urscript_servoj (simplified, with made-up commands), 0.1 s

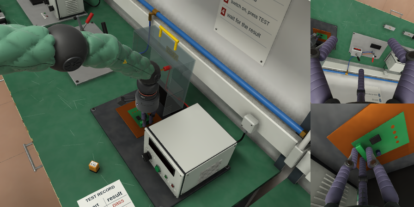R joints 44 78 8 37 -21 44 15, 526 -574 19, 0 0 -100, 71 71 0, 19. L joints -30 49 -6 74 -18 74 37, 573 -78 528, 0 0 -100, 0 100 0, 102. Torso joints 469. Camera -152 -700 861, 67 10 -73, 19 -98 5
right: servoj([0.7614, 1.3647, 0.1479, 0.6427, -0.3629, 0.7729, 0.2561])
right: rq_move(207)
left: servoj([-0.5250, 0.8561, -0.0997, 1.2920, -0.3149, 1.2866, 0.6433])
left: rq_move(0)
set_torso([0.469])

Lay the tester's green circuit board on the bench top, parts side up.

right: servoj([0.7592, 1.3497, 0.1545, 0.6551, -0.3655, 0.7703, 0.2608])
right: rq_move(223)
